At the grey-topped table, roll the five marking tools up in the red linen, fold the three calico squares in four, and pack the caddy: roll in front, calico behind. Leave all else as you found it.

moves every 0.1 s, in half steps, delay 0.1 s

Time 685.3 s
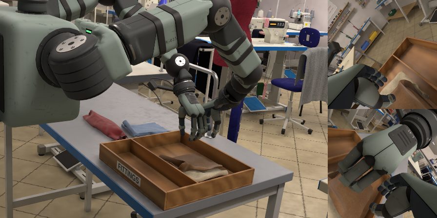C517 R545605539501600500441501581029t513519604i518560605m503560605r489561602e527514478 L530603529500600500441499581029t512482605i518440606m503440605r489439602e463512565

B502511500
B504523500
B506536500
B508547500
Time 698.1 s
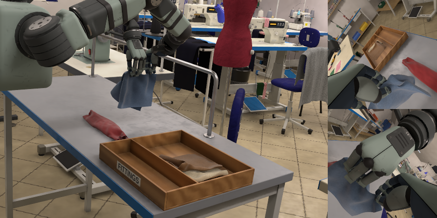C517 R498584626490599513442483580000t513538602i518548605m503546604r490543602e492510545 L483582616489598514442482579000t513465603i518452605m504453605r490457603e415492629

hold
hold
hold
hold
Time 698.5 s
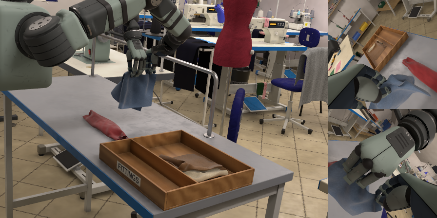C517 R498584626490599513442483580000t513538602i518548605m503546604r490543602e492510545 L483582616489598514442482579000t513465603i518452605m504453605r490457603e415493628

hold
hold
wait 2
R496502498
R496506498
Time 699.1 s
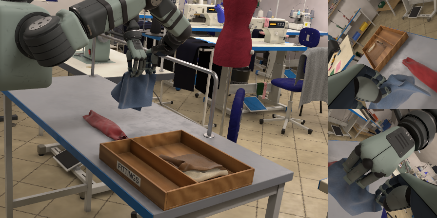C517 R498584626490599513442483580000t513538602i518548605m503546604r490543602e492510545 L483582616489598514442482579000t513465603i518452605m504453605r490457603e415493628

R496512498
R496516496
R494516495
R494516495
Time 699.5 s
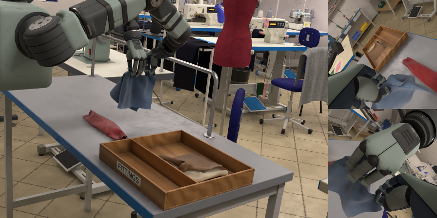C517 R498587626490599514442483580000t513538602i518548605m503546604r490543602e492512545 L483582616489598514442482579000t513465603i518452605m504453605r490457603e415493628

R496514498500500498500t501502500i500496499r500501500
R496510498498500498500t500496501i500499500m500502500r500505500
R496506498496500496500t500491502i500503501m500505501r500507500
R496502500494500495500i500502500m500503501r500505500
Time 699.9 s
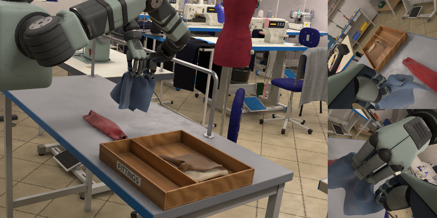C517 R497590625491599513442485580000t513536603i518547605m503546604r490546602e491512546 L483582616489598514442482579000t513465603i518452605m504453605r490457603e415493628

R496498500494500495500t500491501i500505500m500505500r500506500
R498498500494500495500t500497501i500501500m500501500r500502500
R498500498t500495500i500504500m500504500r500505500
R498500498496500498500t500498500i500502500m500502500r500502500
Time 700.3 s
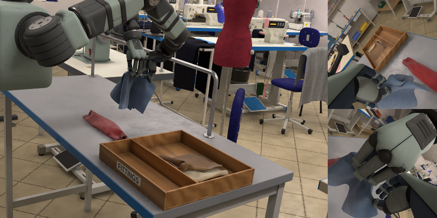C517 R497590625494599509442490581011t513527605i518551605m503551605r489551602e490511548 L483582616489598514442482579000t513465603i518452605m504453605r490457603e415493628

R498500498496500498500t500495500i500505500m500505500r500505500
R498500500496500498500t500495500i500506500m500506500r500505500
hold
R496498498
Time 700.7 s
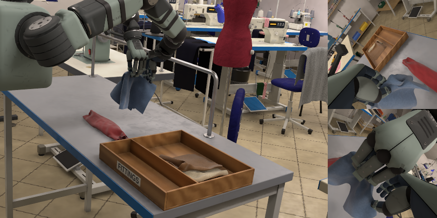C517 R497591625496600506442493581021t513523604i518556605m503556605r489557602e489511549 L483582616489598514442482579000t513465603i518452605m504453605r490457603e415493628

Ri500501500
hold
hold
hold
